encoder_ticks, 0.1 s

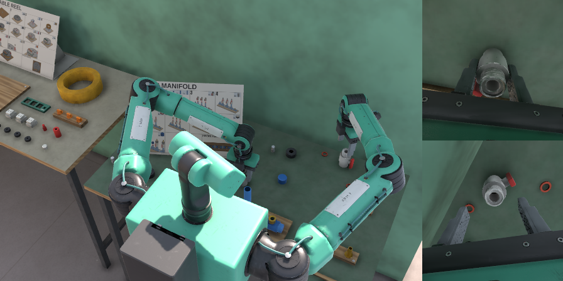R joints 99 23 -110 58 -74 80 -100, 770 -207 108, 1 0 -100, -73 -68 -1, 72. L joints 100 30 -113 112 -88 71 -97, 506 95 43, -1 0 -100, 6 -100 0, 41. Torso joints 546. Base. Camera -550 -434 1443, 59 37 -71, 49 -87 -5
3173,2304,793,2706,1200,2954,907,72,3182,2389,765,3319,1043,2851,947,41,546,0,0,2048

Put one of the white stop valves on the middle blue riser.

3173,2305,793,2706,1200,2954,907,72,3188,2392,770,3323,1050,2857,955,32,546,0,0,2048
